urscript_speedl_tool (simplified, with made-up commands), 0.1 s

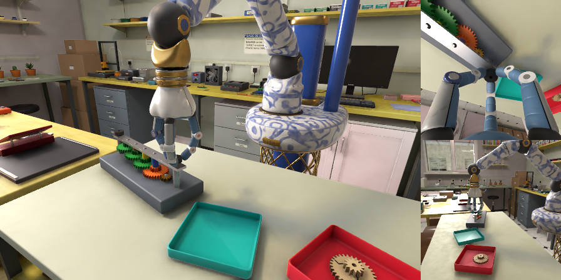R -71 216 472, 1 100 0, 83 0 -55, 21, tips 0 -18 145, 17 9 145, -15 9 146. Camera 327, 0 36 93, 100 -1 0

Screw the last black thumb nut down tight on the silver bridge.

speedl(in_tool([0.000, 0.000, 0.000, -0.02, -0.01, 2.06]), a=5)
rq_move(244)
set_thumb([0.000, 0.000, 0.000])
set_index([0.000, 0.000, 0.000])
set_middle([0.000, 0.000, 0.000])
